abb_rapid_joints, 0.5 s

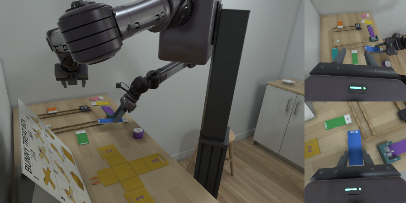R joints 4 36 -63 108 5 -47 -144, 366 -17 876, 49 32 -81, 54 -84 0, 44. L joints 29 78 -47 125 -38 -4 -112, 450 168 1091, 41 -58 -71, -82 -58 0, 59. Torso joints 895. Base. Camera -119 870 1379, 30 -88 -38, -94 -34 5
T_ROB_R: MoveAbsJ [3.6,36.2,-63.5,108.1,4.6,-47.4,-144.4], vmax, fine, tool0;
T_ROB_R: g_MoveTo 43.8;
T_ROB_L: MoveAbsJ [29.4,78.2,-47.2,125.1,-38.1,-3.6,-112.4], vmax, fine, tool0;
T_ROB_L: g_MoveTo 58.9;
Set_torso [894.8];
Set_base [0.0,0.0,0.0];

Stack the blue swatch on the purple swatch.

T_ROB_R: MoveAbsJ [5.7,31.2,-66.7,105.3,25.7,-57.1,-143.2], vmax, fine, tool0;
T_ROB_R: g_MoveTo 31.7;
Set_base [0.1,0.1,0.0];
